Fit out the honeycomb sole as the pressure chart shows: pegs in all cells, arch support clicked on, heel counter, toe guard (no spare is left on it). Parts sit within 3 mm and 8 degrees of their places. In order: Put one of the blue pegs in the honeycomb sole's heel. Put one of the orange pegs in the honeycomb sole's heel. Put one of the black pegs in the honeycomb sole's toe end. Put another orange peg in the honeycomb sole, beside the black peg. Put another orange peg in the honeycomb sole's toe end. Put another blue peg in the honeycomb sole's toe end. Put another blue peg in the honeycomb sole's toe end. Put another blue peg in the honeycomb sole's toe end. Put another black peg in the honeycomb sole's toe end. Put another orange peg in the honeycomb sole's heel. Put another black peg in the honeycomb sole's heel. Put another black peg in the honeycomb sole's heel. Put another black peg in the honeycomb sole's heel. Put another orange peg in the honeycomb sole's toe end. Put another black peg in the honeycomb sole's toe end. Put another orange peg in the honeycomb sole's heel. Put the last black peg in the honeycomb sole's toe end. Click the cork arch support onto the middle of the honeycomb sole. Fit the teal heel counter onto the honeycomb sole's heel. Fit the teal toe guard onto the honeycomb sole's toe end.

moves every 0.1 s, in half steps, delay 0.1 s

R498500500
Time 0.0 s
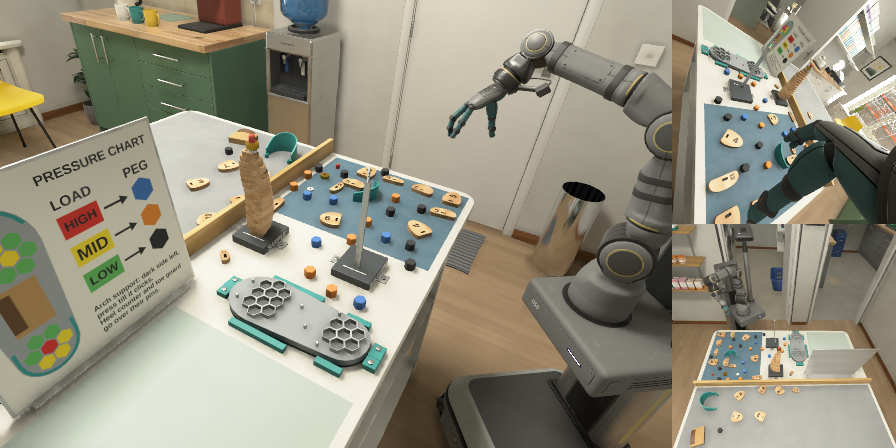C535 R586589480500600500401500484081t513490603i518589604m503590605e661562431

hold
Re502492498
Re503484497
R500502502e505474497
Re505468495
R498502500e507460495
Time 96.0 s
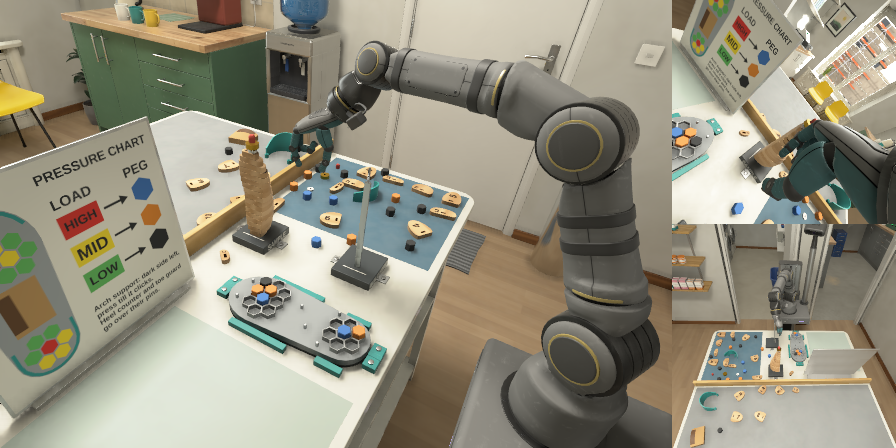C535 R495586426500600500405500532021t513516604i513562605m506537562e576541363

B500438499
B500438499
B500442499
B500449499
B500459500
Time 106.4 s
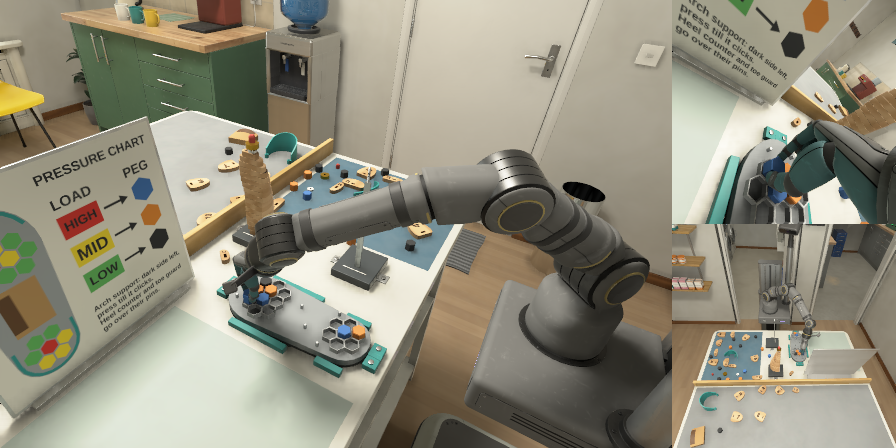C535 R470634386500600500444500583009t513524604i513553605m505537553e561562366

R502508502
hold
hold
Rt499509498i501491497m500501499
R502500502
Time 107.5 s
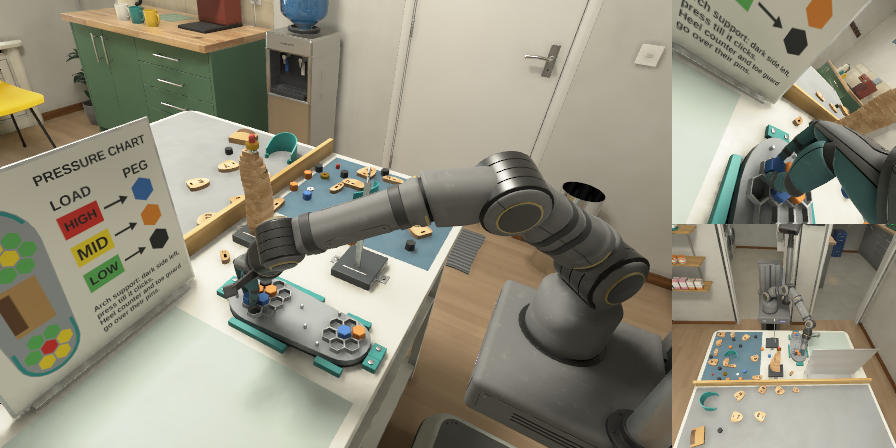C535 R470636386500600500444500583010t513523604i513554605m505538552e561563366

Rt500498500i500502500
Rt500497500i500503500
Rt500495500i500506500m500499504
Rt500495500i500506500m500499505
Rm500500505
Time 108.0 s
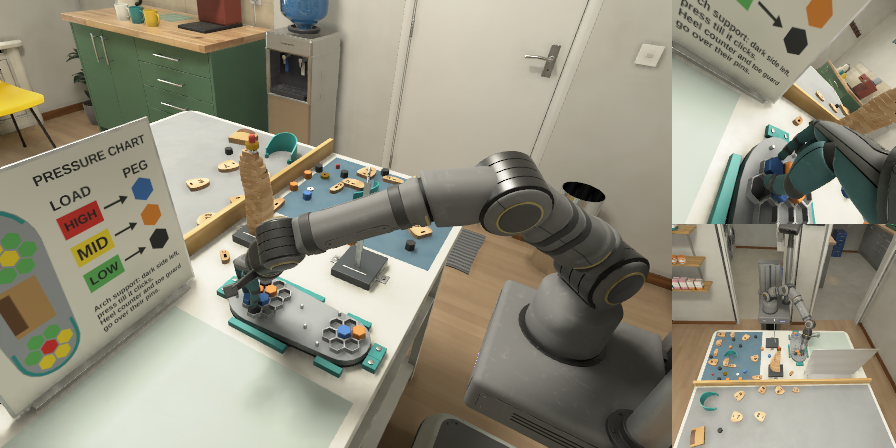C535 R470636386500600500444500583016t513520604i513558605m505538553e561563366

Rm500500505
Rm500500505
hold
hold
Rm500500501
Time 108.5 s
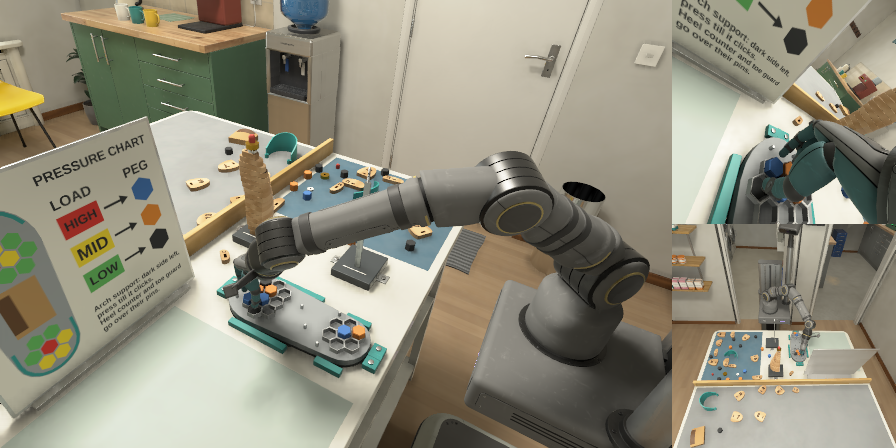C535 R470636386500600500444500583021t513516604i513562605m505537562e561563366

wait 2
R500492502
R500482502
R503468497
R508456490
R511458488
R510470492
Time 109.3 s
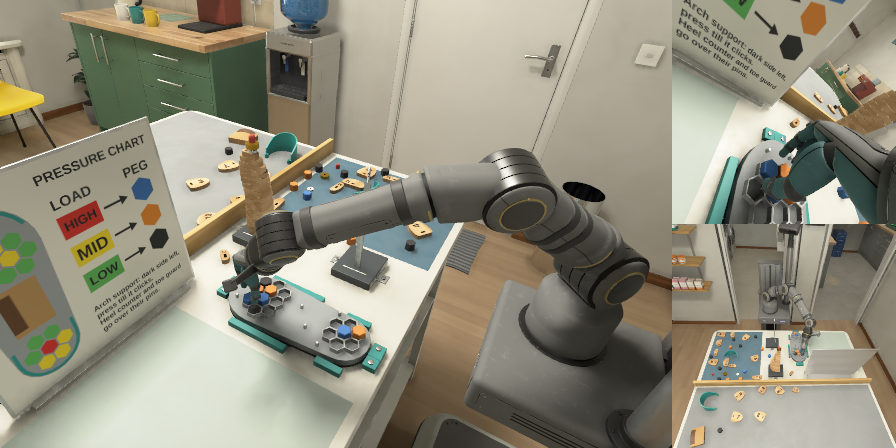C535 R470632386500600500444500583021t513516604i513562605m505537562e562561366

R505484495
R502492498
hold
hold
hold
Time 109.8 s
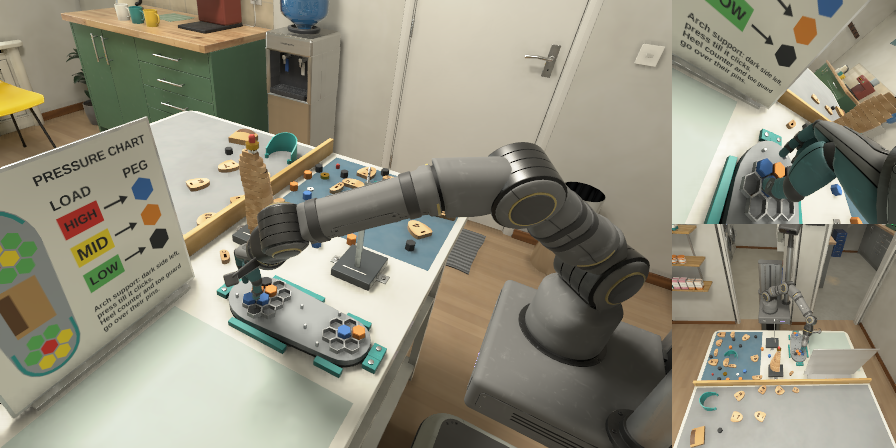C535 R471628384500600500444500583021t513516604i513562605m505537562e563559366

hold
R502484509
R504468519
R510458545
R517460569
R520468582
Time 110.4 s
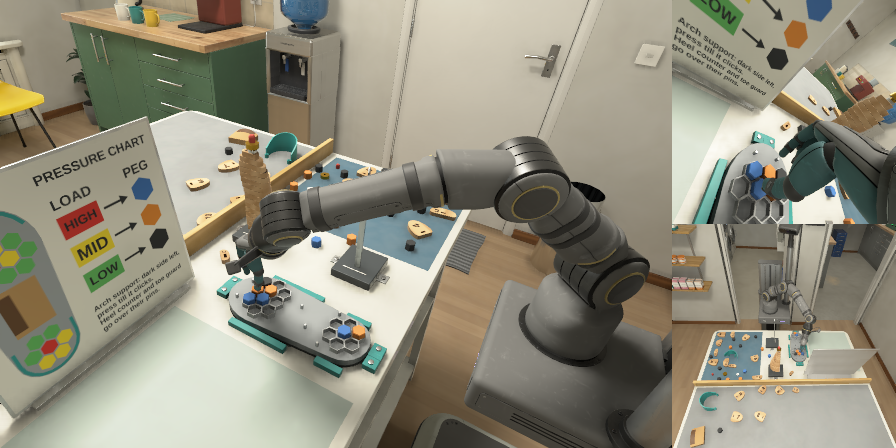C535 R472624388500600500444500583021t513516604i513562605m505537562e564558367

R521480581
R516490567
R511496550
R508498530
R504498517
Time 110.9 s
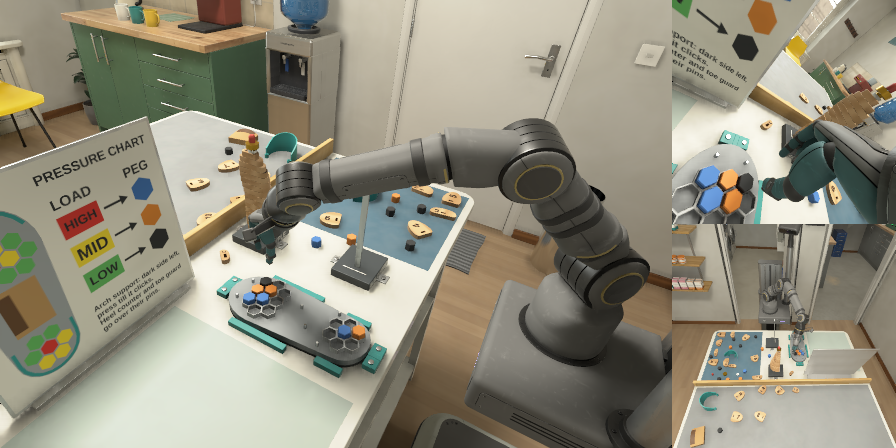C535 R475621401500600500444500583021t513516604i513562605m505537562e567554372

hold
hold
hold
hold
B499503498
B495513491
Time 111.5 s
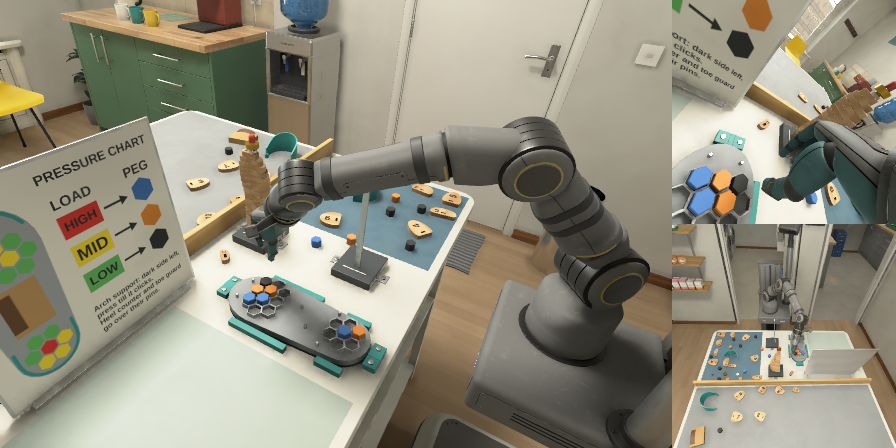C535 R475621402500600500444500583021t513516604i513562605m505537562e567554373

B489527481
B484540473
B482550467
B481554463
B480554463
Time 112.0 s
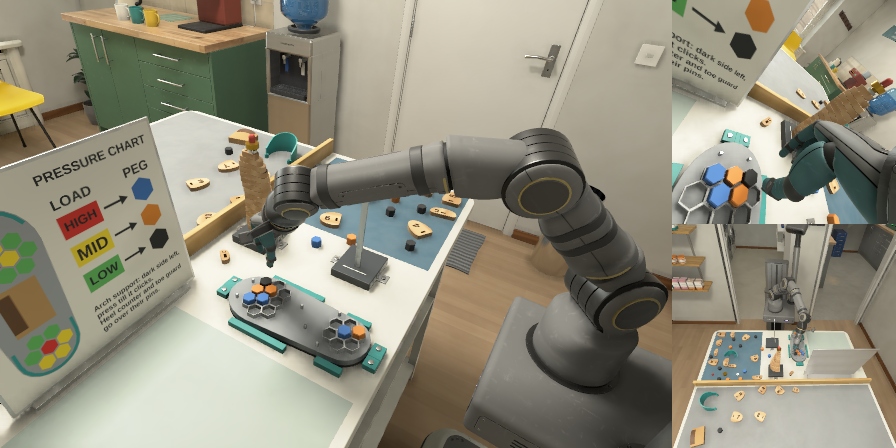C535 R476621397500600500451500587021t513516604i513562605m505537562e565554361

B482549466
B485541472
B489528481
B495514491
hold
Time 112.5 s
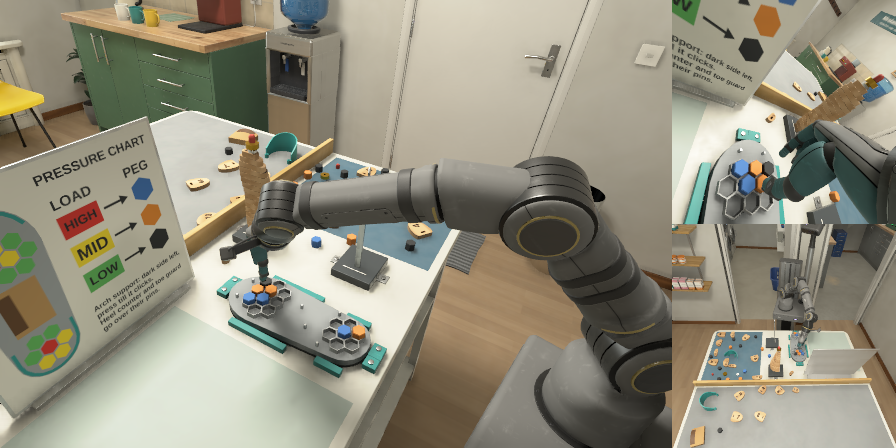C535 R475621388500600500461500592021t513516604i513562605m505537562e560553343

hold
hold
hold
R501500504
R505504524500506500500
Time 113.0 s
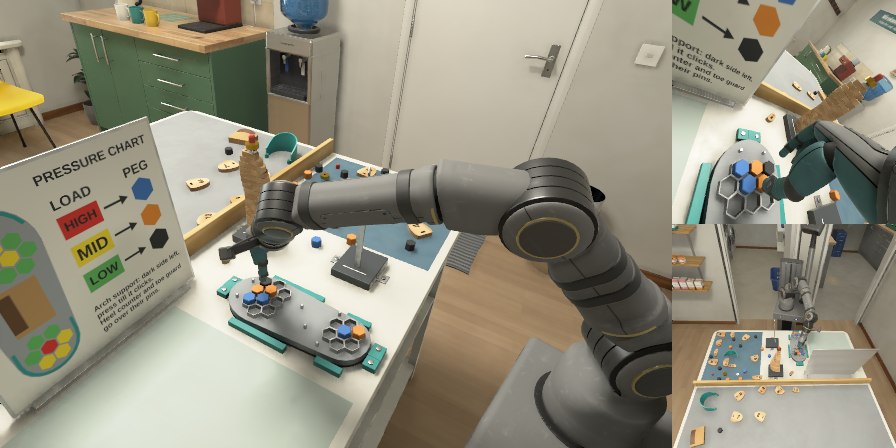C535 R475621388500600500461500592021t513516604i513562605m505537562e559554342

R516514559500518498500e490514528
R530526605500534498500e484526554
R548540652500550498500e482540580
R569548686500562500500e486550599
R590554701502568500500e494554609
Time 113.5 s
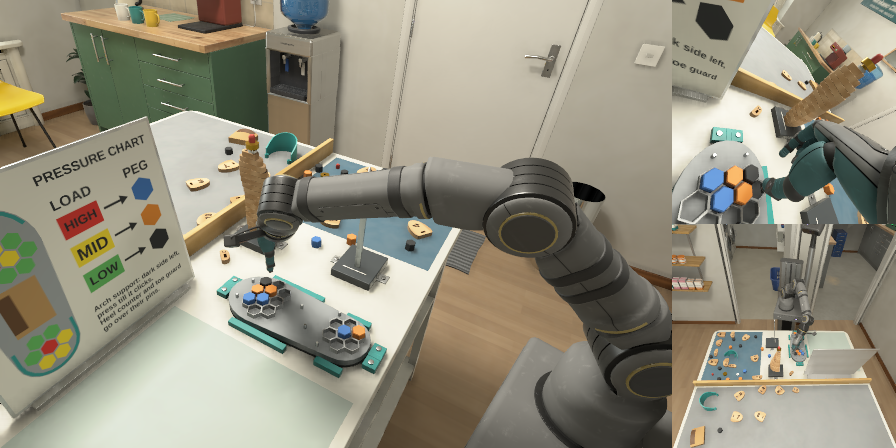C535 R478624401502600500474500597021t513516604i513562605m505537562e557557349

R602550695502566502500e504554610
R600542666502558502500e514546595
R582530621502544502500e515536571
R552518571502528502500e511522541
R527508535e506510520
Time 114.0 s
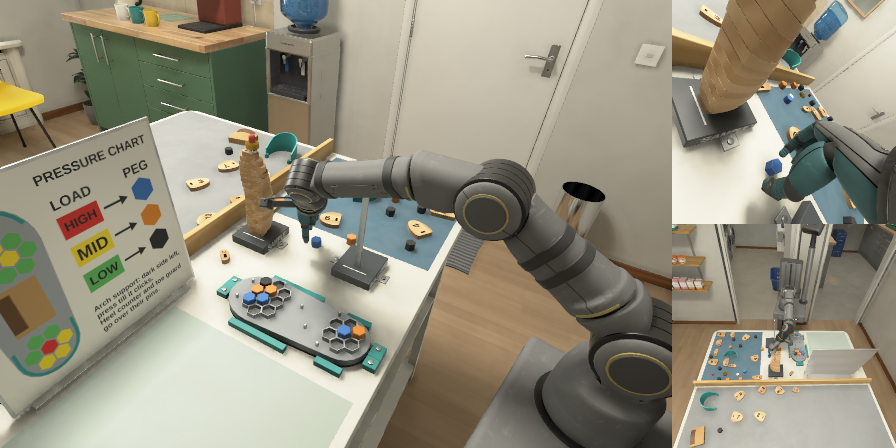C535 R495633435501600500515500599021t513516604i513562605m505537562e558566368

Re501504506
hold
hold
R500500500
hold
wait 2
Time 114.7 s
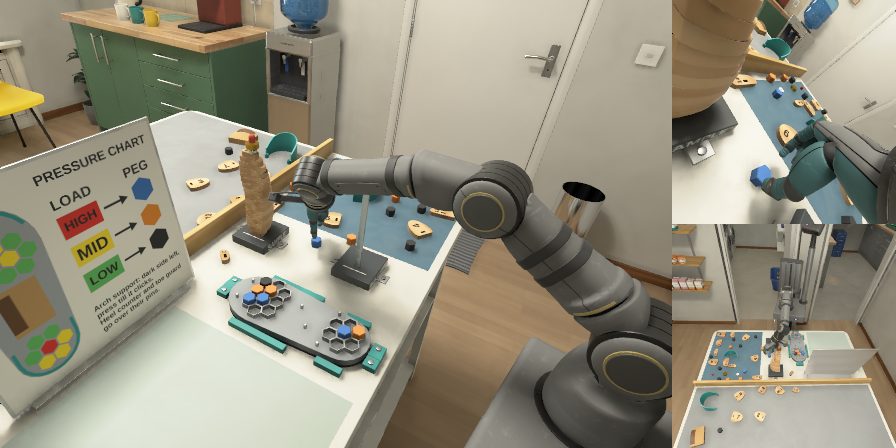C535 R498635440500600500521500598021t513516604i513562605m505537562e558568371

R500500498
hold
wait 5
R500512498500506500500
R501526496500512500500
R501534496498512500500
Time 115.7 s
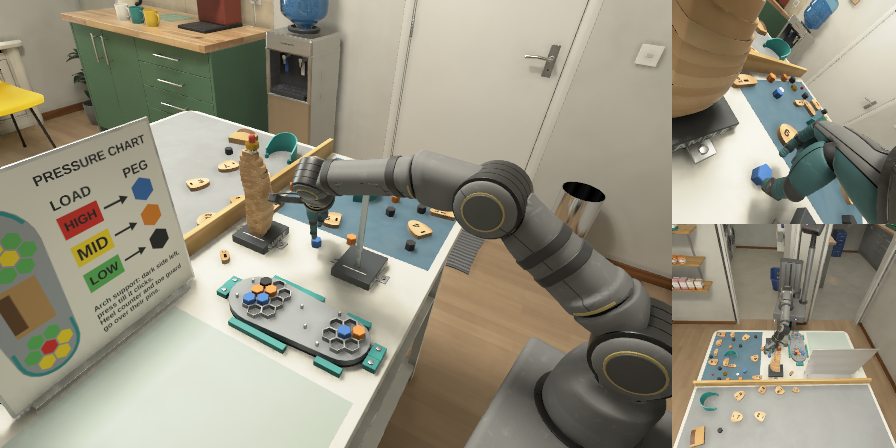C535 R498635439500600500522500598021t513516604i513562605m505537562e558568370

R500534498t500503500i500498500
R500526500t500508500i500492500
R500520500500502500500t500502500i500497500
Rt500505499i500495499m500500499
Rt500503500i500497500m500500501
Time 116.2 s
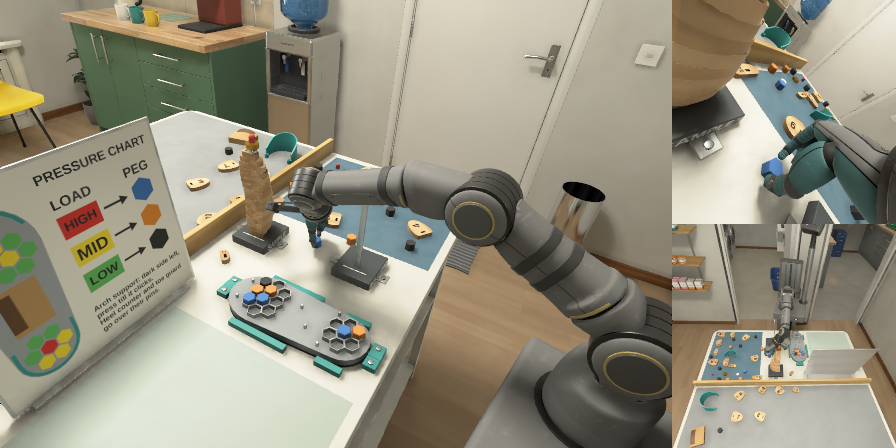C535 R498641439500600500527500596014t513521604i513558605m505537562e556572371

R502502500i500496500
Rt500503501m500500501
Rt500499500i499500500
Rt500503499i500496499m500500499
Rt500507498i501492498m500500497
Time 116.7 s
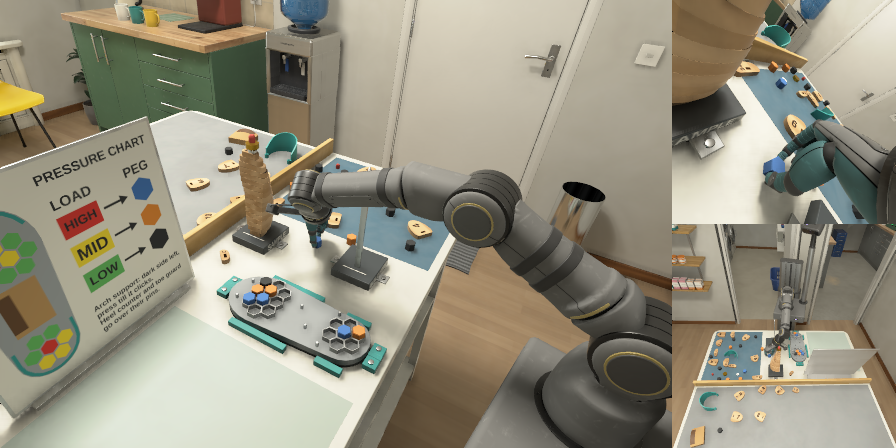C535 R498642439500600500527500596010t513523605i513555605m505537563e556572371

Rt501510497i502490497
Rm500500497
Rt501511497i502491497m500500497
R500496500
R500478500m500500497
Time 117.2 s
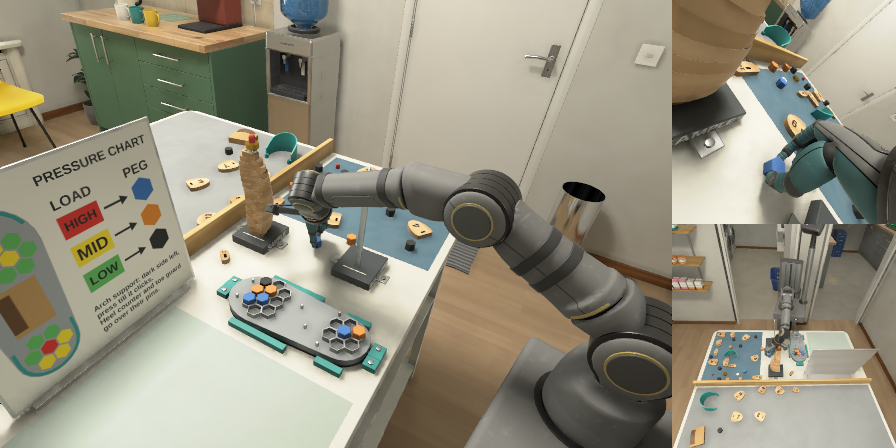C535 R498642439500600500527500596008t513524604i513553605m506537559e556572371

R500456500500498500500
R499432494500490502500
R498416489500478502500m500500498
R498420481500464500500
R497432475500456500500
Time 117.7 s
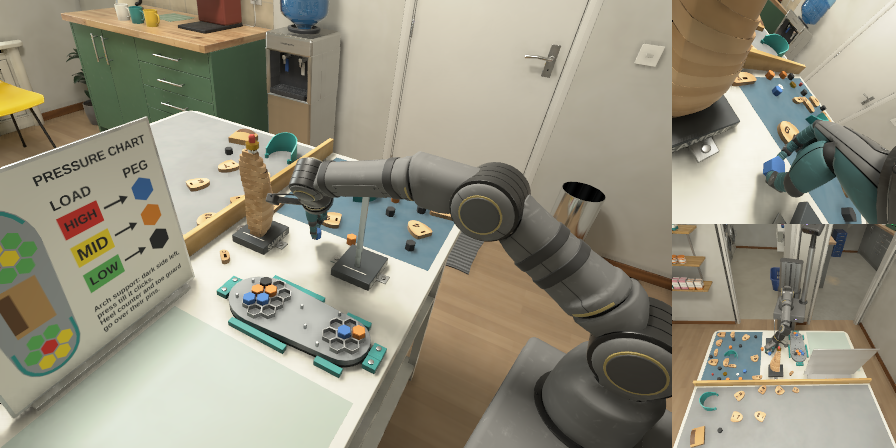C535 R498633438500600500523500597008t513524604i514554605m506537556e558567370

R497450469500450500500m500501498
R494462464500448500500
R493472457500448500500
R492478453500446500500
R492484451500446500500
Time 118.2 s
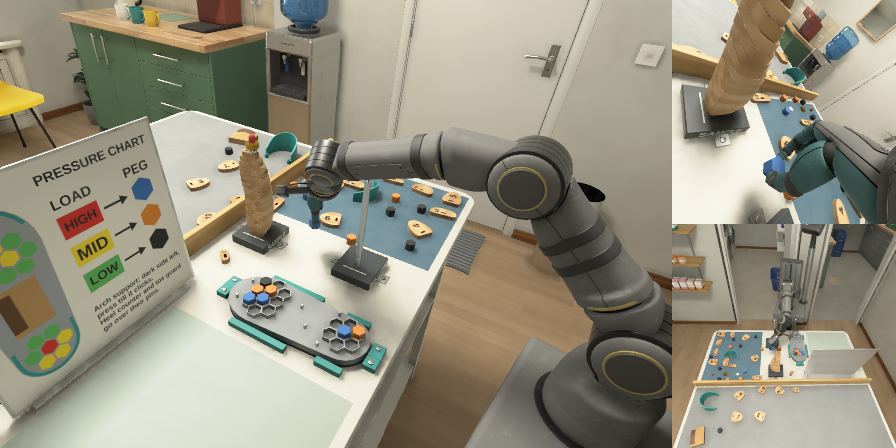C535 R497623432500600500491500600009t513524604i514554605m506538553e566555366

R492490451500446500500
R491494451498448500500
R491496449498448500500
R491498449498448500500
R491498449500446500500
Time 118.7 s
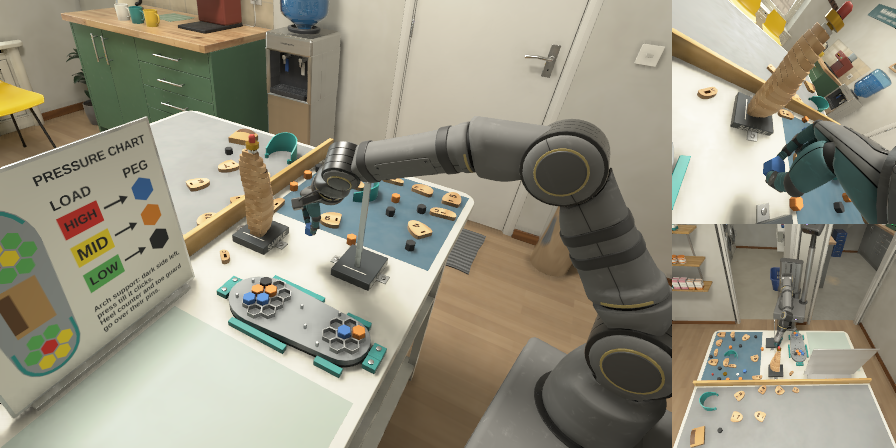C535 R495621422500600500457500590009t513524604i514554605m506538553e573549363

R491498449500446502500
R491498449500446502500
R492500451500448500500
R491500449500448500500
R490500444500450500500
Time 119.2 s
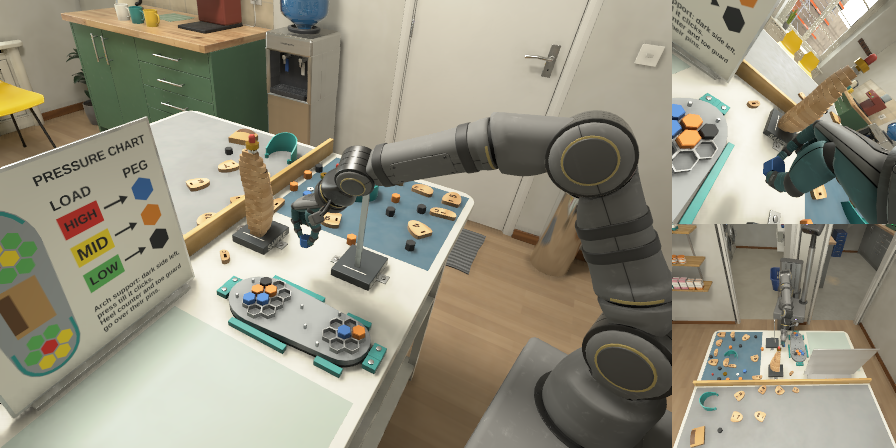C535 R493621412500600500428500569009t513524604i514554605m506538553e579545363

R489500438498456500500t502510498i500491498
R490498444498470500500
R492498453498482500500
R494498470
hold
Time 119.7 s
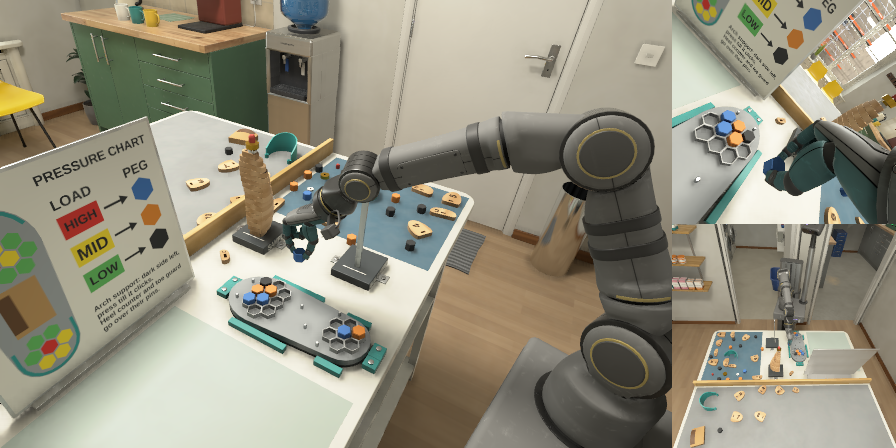C535 R491621401501600500412500548008t514525604i513554605m506538553e583544364

hold
hold
R500500500
hold
B500500501
B496500511
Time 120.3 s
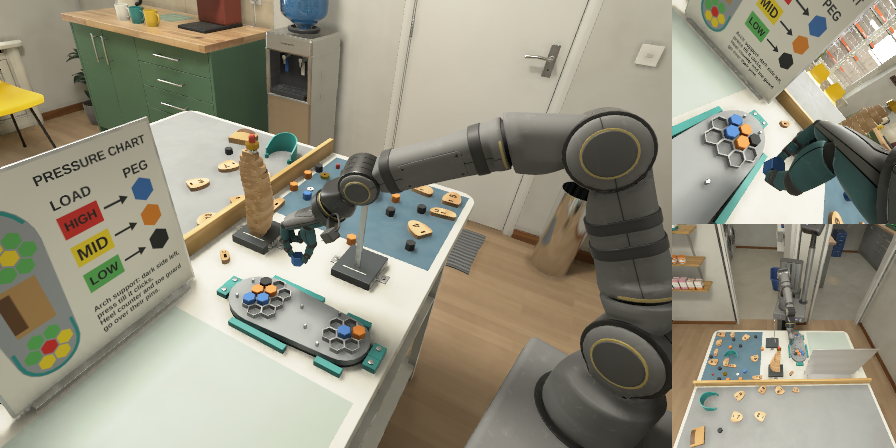C535 R491621399501600500412501547008t514525604i513554605m506538553e583544364

B489499528
Rt500509497i502489497 B483497545
B480496554
B480497552
B484498542
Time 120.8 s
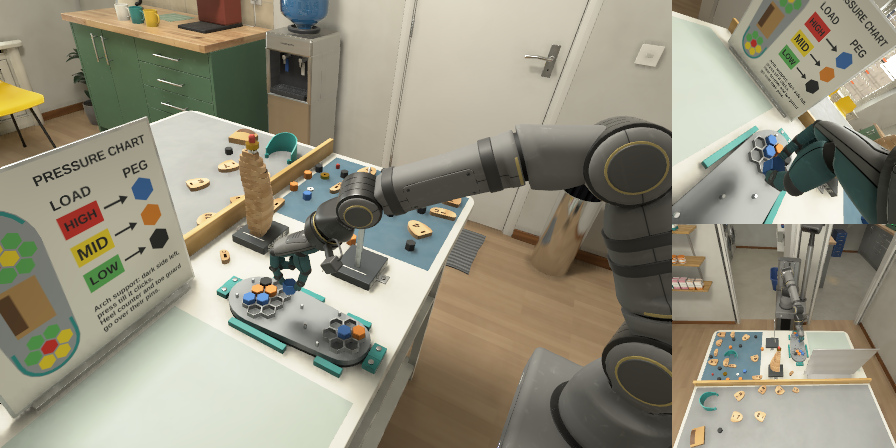C535 R489621378501600500406501534009t514525604i513554605m506538553e584544356

B491499524
hold
hold
hold
R500498500500500502500
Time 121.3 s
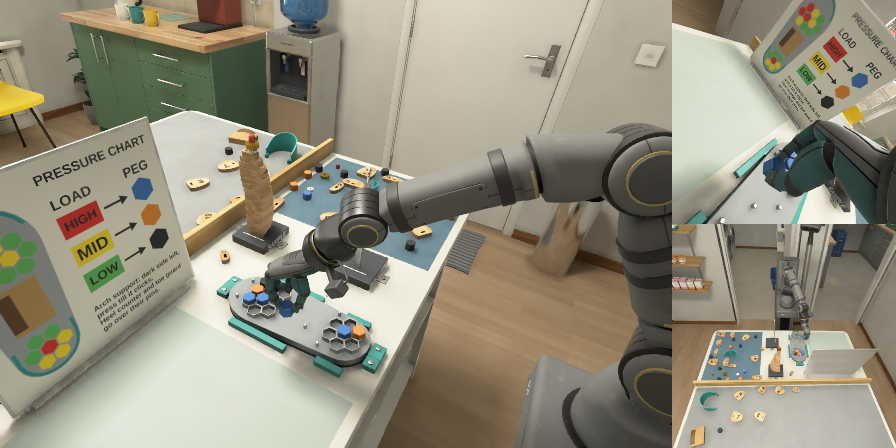C535 R489621368501600500404501528009t514525604i513554605m506538553e586544351

hold
hold
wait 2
R499500504
R495506511500498500500e491504502
R487514522500494500500e481510504
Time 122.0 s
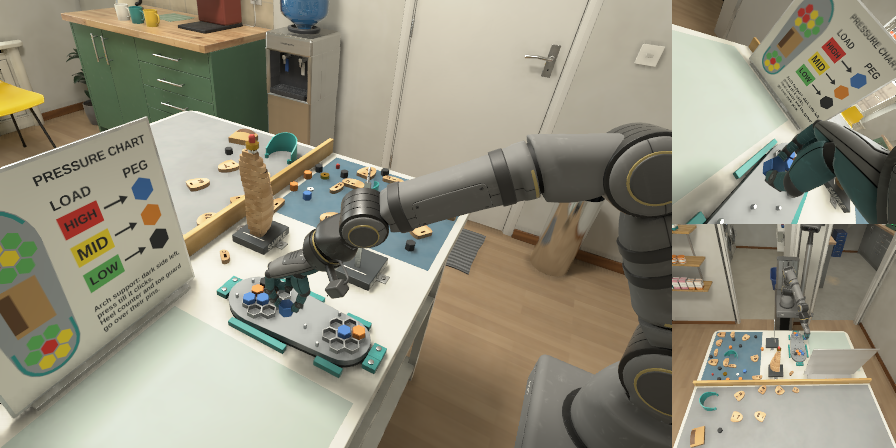C535 R489621368500600500404500528009t514525604i513554605m506538553e586544351

R478524534500490500500e468520505
R468532542500484500500t499509498e457528509
R461536547500480500500e448538511
R453536545500474500500e442544512
R448534542500470500500e439552509
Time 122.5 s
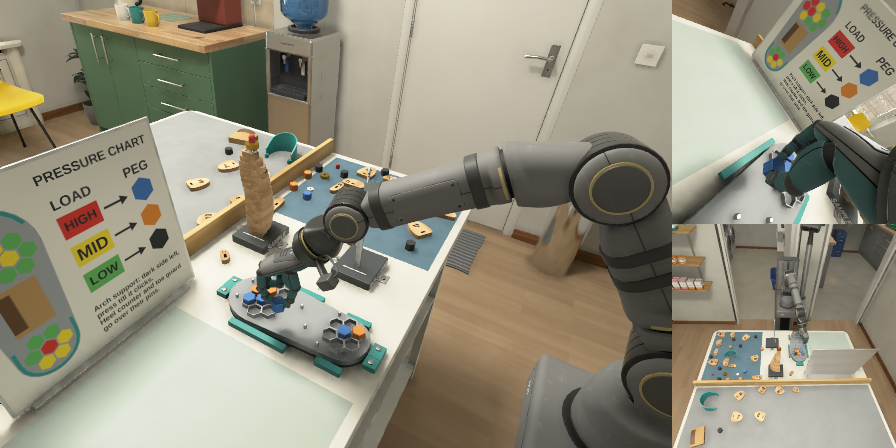C535 R484626375501600499402501520009t513524604i513553605m506538553e580548353

R446528533502466502500e438556504
R447520525502468502500e443554499
R458510515502472502500e455544498
R474504508e470530497
R487502503500490502500
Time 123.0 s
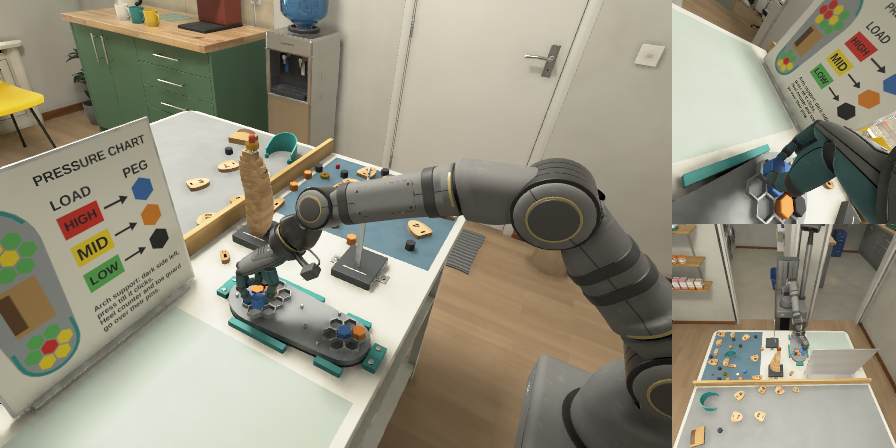C535 R474631381501600500400501500009t512524604i513553605m506538553e569558354

Rt501510497
hold
R500498502
hold
hold
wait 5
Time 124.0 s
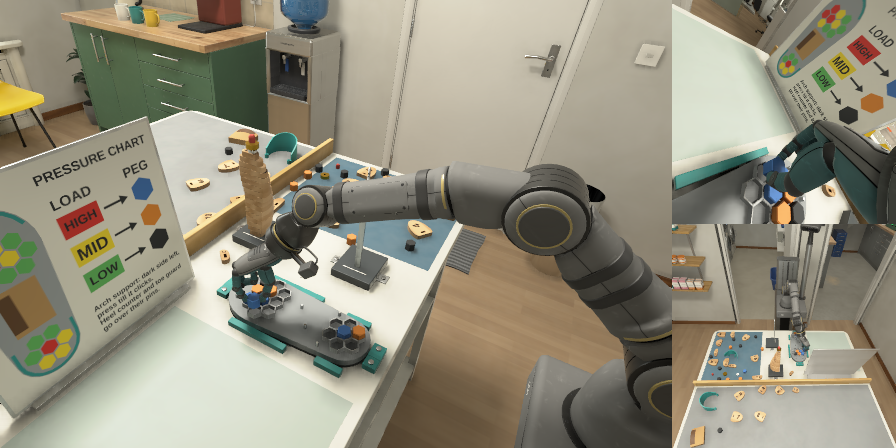C535 R473631381500600500400500497009t512524604i513553605m506538553e567560354

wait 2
R502506502500504502500
R502512502501506504500t502510497
R502516502
R502516502
R500512502
R500510502
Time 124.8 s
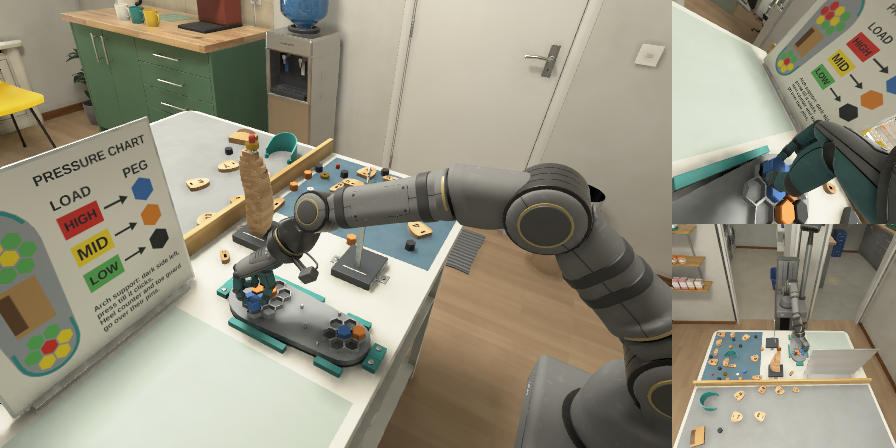C535 R473633381498600500400498500009t513524604i513553605m506538553e567560354

R500508500
R500508500
R502510500
R502510500
hold
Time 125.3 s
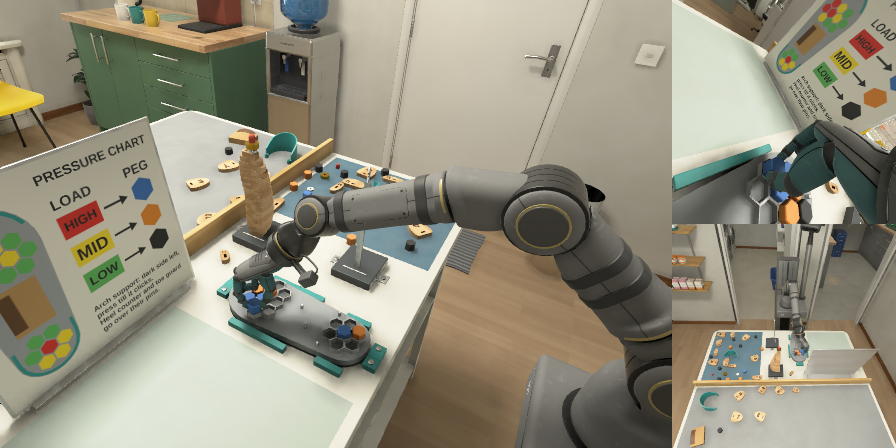C535 R473635381498600500400498500009t513524604i513553605m506538553e567560354

R500508502
R500504502
hold
hold
Rt500505499i500495499
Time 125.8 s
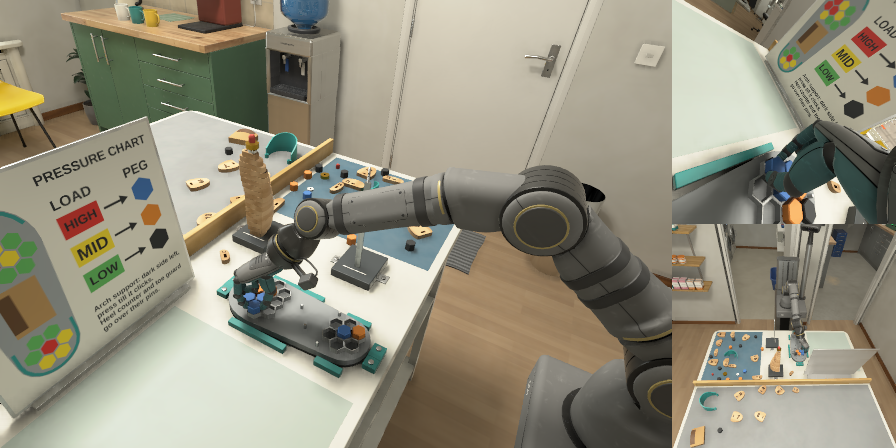C535 R473636381498600500400498500009t514524604i513553605m506538553e566561354

Rt500499500i500499500
Ri500501500
Rt500498500i500502500
Rt500498500i500502500
Rt500497500i500503500
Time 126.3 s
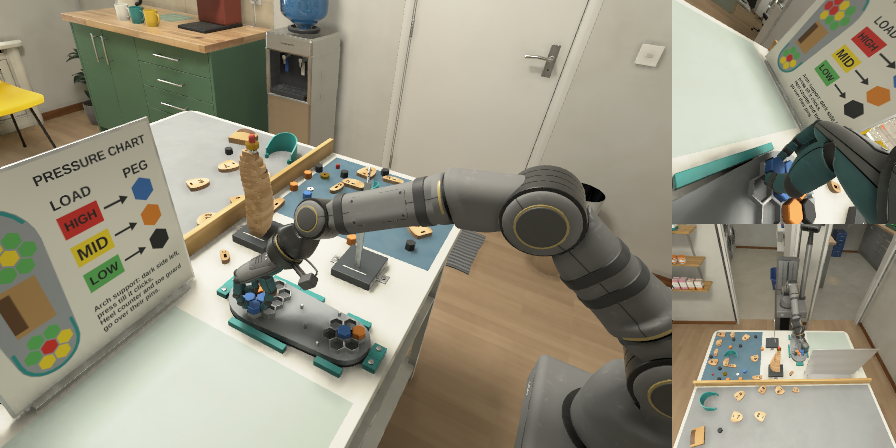C535 R473636381498600500400498500012t513522604i513555606m506538553e566561354

Rt500494500i500507500m500499503
Rt500495500m500500505
Rm500500505
Rm500500505
Rm500499504
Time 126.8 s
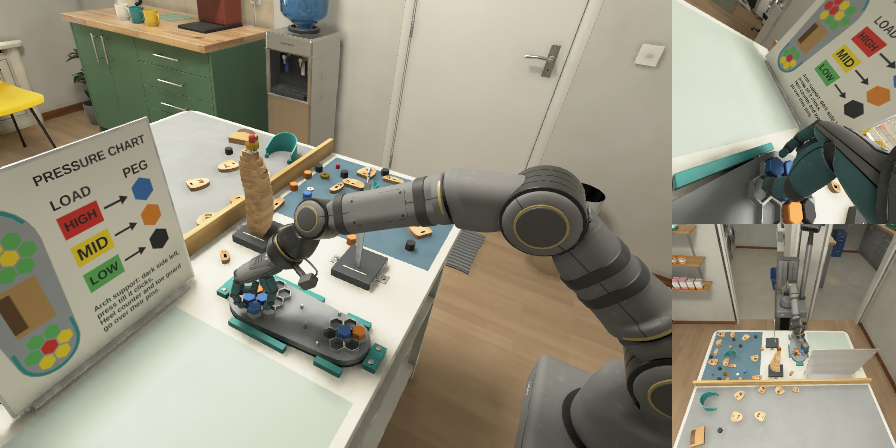C535 R473636381498600500400498500021t513517604i513562606m506537558e566561354

Rm500499504
hold
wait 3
R502490500
R502474502
R503446505
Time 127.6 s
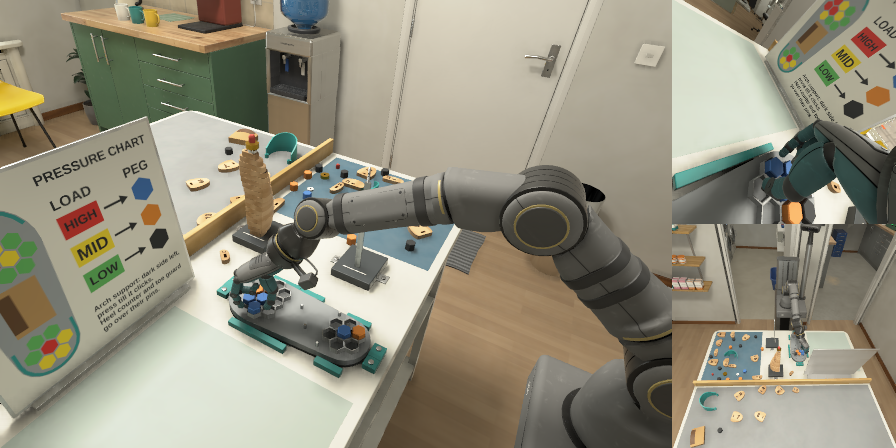C535 R473636381498600500400498500021t513516604i513563606m506536562e567561354

R504414509
R508390518
R514376528
R520372537
R525372545
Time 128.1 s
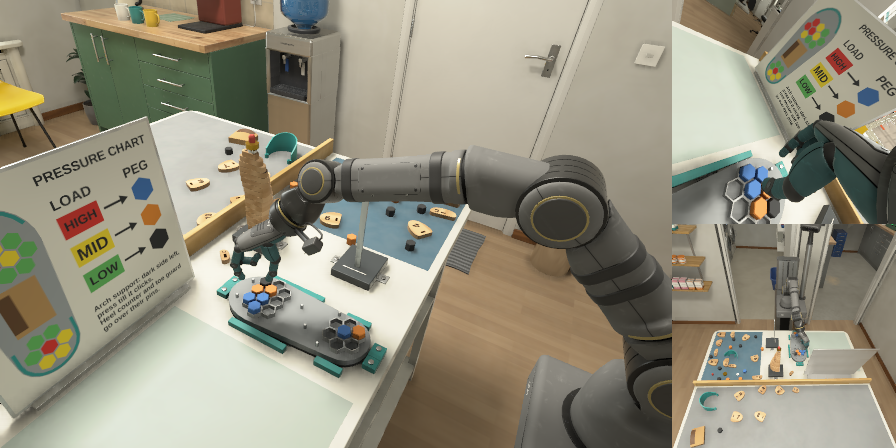C535 R474618384498600500400498500021t513516604i513563606m506536562e570557353

R528376549
R529382552
R526394549
R523408542
R519428533
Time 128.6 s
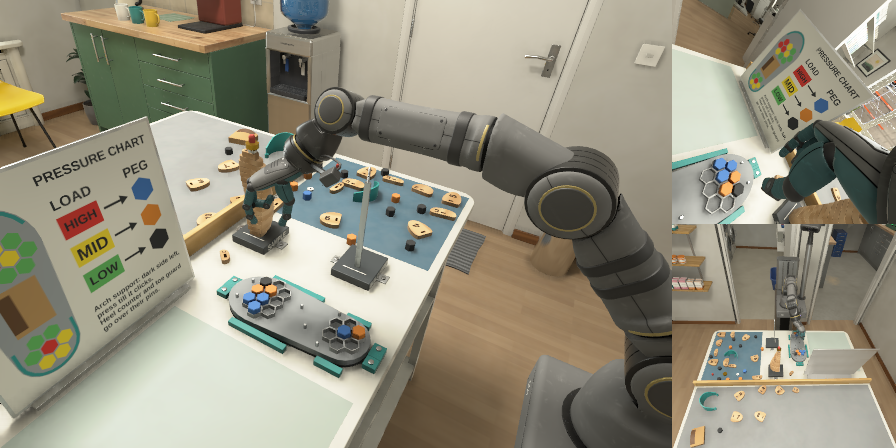C535 R479595393498600500400498500021t513516604i513563606m506536562e573555355

R513448523
R509466516
R506480510
hold
R502496502
